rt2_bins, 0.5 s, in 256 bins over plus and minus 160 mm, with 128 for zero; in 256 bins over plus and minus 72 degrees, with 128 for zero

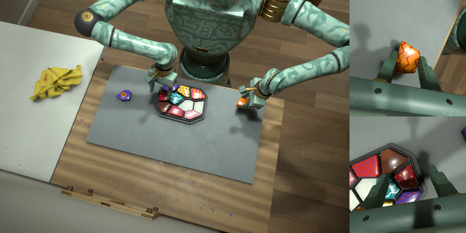R 440 -118 93, 37 -6 -93, -17 -99 -1, 72. L 383 240 92, 4 -28 -96, -99 -16 0, 38. Base. Camera 849 97 1097, -30 -12 -95, -28 96 -3

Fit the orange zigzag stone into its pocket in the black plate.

0 142 47 128 129 133 69 89 145 67 131 128 128 193 179 128 128 128
